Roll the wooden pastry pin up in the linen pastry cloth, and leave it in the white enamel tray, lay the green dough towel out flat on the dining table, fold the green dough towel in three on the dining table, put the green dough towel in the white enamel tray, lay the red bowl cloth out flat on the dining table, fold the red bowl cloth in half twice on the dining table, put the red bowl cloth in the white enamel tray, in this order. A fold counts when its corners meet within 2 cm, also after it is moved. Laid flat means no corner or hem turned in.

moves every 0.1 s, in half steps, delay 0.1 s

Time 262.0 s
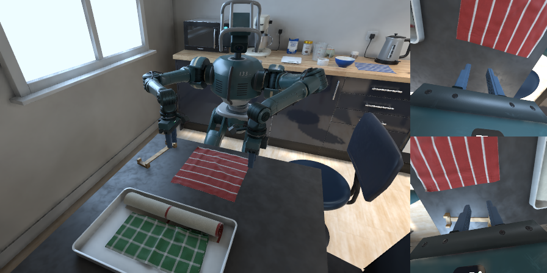C532 R463640461502600497466498406036e432594530 L544641428500600500537500593036e604572470

R501500503502502501500
hold
hold
R501500498500500500500
hold
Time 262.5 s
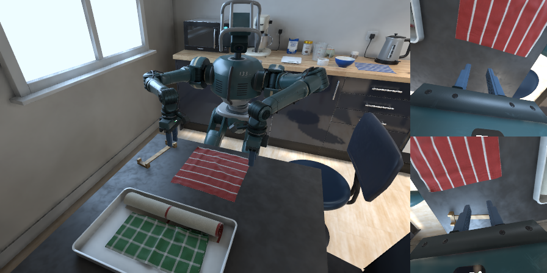C532 R463639462500600500463500407036e432594530 L544640429500600500537500593036e605572471

R502504501 L498504504
R507512504 L496512507
R518528509 L493526517
R531544514 L488542527
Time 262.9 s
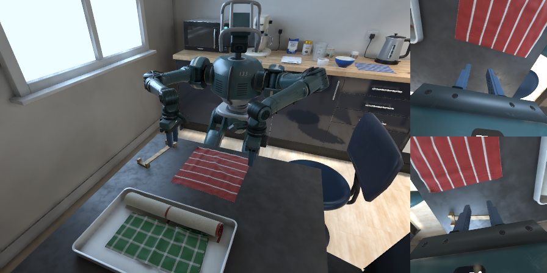C532 R464640462500600500463500407036e432594530 L543641430500600500537500593036e605572471

R540556519500502500500 L484554539500502500500
R545564522 L481562544
R547566523 L481562544500502500500
R543562521 L480558542
